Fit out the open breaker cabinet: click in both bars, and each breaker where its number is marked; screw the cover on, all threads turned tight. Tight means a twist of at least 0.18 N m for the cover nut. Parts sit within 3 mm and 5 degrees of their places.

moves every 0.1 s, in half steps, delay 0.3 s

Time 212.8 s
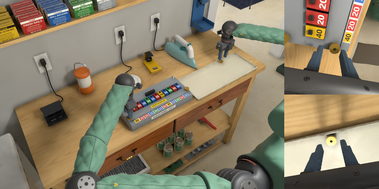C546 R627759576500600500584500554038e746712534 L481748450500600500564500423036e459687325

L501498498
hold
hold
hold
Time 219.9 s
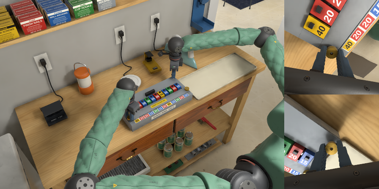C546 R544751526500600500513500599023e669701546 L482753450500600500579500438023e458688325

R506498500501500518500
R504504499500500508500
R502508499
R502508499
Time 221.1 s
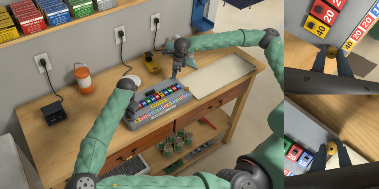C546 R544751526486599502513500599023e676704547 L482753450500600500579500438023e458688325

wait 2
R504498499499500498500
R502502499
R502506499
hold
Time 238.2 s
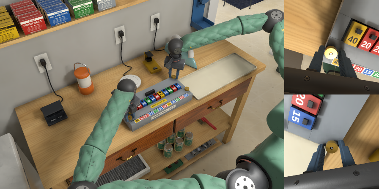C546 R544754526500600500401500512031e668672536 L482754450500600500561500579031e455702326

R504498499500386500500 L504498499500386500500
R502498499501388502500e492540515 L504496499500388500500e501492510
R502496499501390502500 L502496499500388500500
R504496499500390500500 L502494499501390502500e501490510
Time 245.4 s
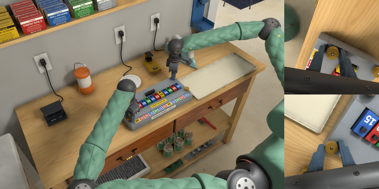C546 R544754526500600501500501400031e669687542 L482755449500600500414500552031e456698326

R502498499500386500500 L504496499501386502500
R502496499500388500500e489528505 L504496499500388500500e502488512
R502498499500388500500 L502498499500388500500
R503498497501388502500 L502496499500386500500e502488512
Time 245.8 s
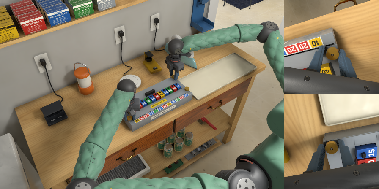C546 R544754526500600500573500432031e669693544 L482755449500600500404500473031e456697326

R504498499500388500500 L504496499500386500500
R504498499500390500500e487524504 L504496501500390500500e502488512
R502496499500388500500 L504498499500388500500
R502498499500386500500 L502496499500388500500e502486512
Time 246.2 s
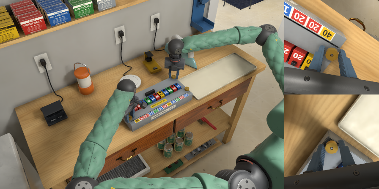C546 R544754526500600500600500496031e670697545 L482755449500600500446500416031e457695326

R502498499500388500500 L502496499500388500500
R502496499500386500500e488524503 L502496499500386500500e503486516
R504498499500388500500 L504498499500388500500
R504496499500408500484 L504494499500410500484
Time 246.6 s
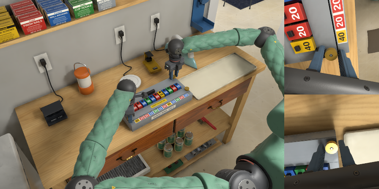C546 R544754526500600500563500578031e669702546 L482755449500600500535500406031e457692325

R504498499500450500500 L504496499500450500500
hold
hold
hold
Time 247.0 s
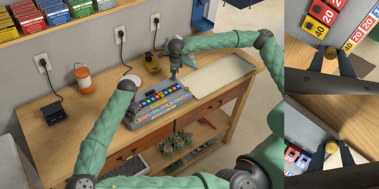C546 R544754526500600500505500600023e669705547 L482755450500600501583500444023e458690325

hold
R502498499500546500500e489494497 L506498498498548501500e498498515
R502498499500592500500 L506498498498594501500
R502498499500610500500 L506498498500612500500e496508514
R502498499500612500500 L506498498500614500500
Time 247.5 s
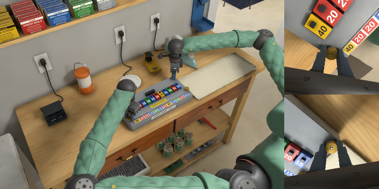C546 R544754526500600500518500598023e669704546 L482755450500600500576500435023e458690325

R502498499500610500500e491488497 L506498498500614500500
R502498499500610500500 L504498501500614500500
R502498499500612500500e490484495 L504498501500614500500e494512514
R502498499500612500500 L504498501500614500500
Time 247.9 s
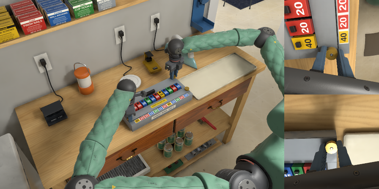C546 R544754526500600500584500554023e669701546 L482755449500600500504500400023e457692325

R502498499500614500500 L504498501500616500500e496510514
R502498499500612500500 L504498501500616500500
R502498499500610500500e488480493 L504498501500614500500e496510514
R502498499500612500500 L506498500500614500500
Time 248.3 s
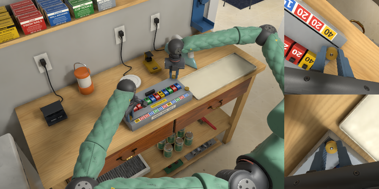C546 R544754526500600500597500475023e670696545 L482755449500600500429500429023e457695325

R502498499500612500500 L506498500500616500500
R502498499500610500500e485482492 L507498502500614500500e496510514
R502498499500614500500 L507498502500616500500
R502498499500612500500 L507498502500614500500e496508514
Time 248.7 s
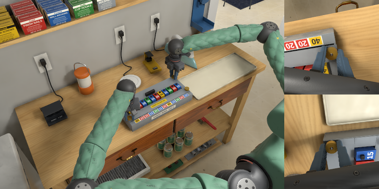C546 R544754526500600500548500412023e670691543 L482755449500600500400500503023e456698326

R502498499500614500500 L507498502500618500500
R502498499500612500500e485476490 L507498502500616500500e497508511
R502498499500612500500 L509498502500616500500
R502498499500612500500 L508498500500614500500e497508511
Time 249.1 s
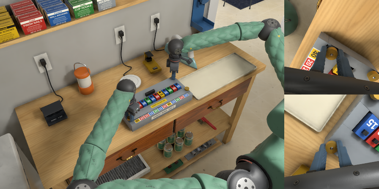C546 R544754526500600500468500405023e669685542 L482755449500600500435500576023e455699326

R502498499500612500500 L508498500499614498500e497508509
R502498499500610500500e481472487 L508498500499616498500e495510512
R502498499500612500500 L508498500499618498500e496514514
R502498499500612500500 L508498500499614498500e496514514
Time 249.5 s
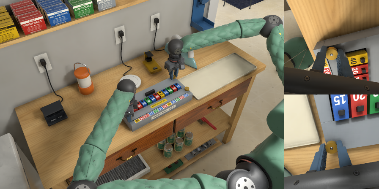C546 R544754526500600500409500460023e669679539 L482755449499600500511500599023e455701326

R502498499500614500500 L508498500499616498500e497510511
R502498499500610500500 L508498500499614498500e498506513
R502498499500610500510 L508498500498614501510e496510514
R502498499500582500508 L508498498498584501508e496510514
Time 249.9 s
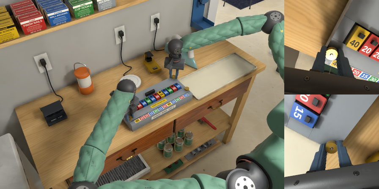C546 R544754526500600500408500540023e668671535 L482755450499600501581500558023e455703326

R502498499500536500500 L508498498499540498500e498508513
Le499502511
L502496499500500500500
R504496499500468500500 L502496499500468500500
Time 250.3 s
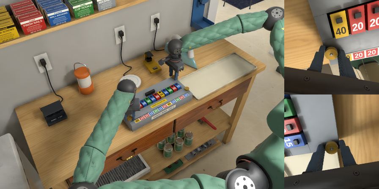C546 R544755526500600500444500583031e666665532 L482755449500600501600500505031e454704326

R504496499500422500500 L502496499500424500500
R502498499500394500500e494544521 L502498499500396500500e500492513
R502498501501388502500 L502498499498388501500
R504498499501390502500 L504496499500388500500
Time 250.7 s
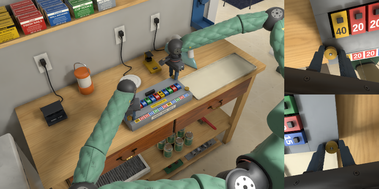C546 R544754526501600500425501566031e667668534 L482755449500600501595500530031e454704326

R504498499500390500500 L504496499500390500500e501490510
R502496499500386500500 L504496499500388500500
R502498499500388500500e489538514 L502496499500388500500
R502498499500390500500 L504498499500390500500
